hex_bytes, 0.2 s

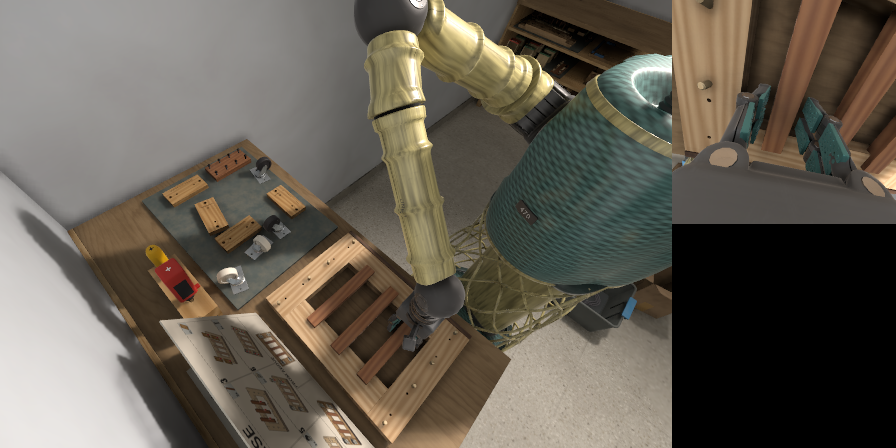R 228 751 226, -1 100 1, -70 -1 72, 45. Base. Camera 1652, 6 81 58, 100 -8 0

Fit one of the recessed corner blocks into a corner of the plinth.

7FE7FE7F3800800800965800800800
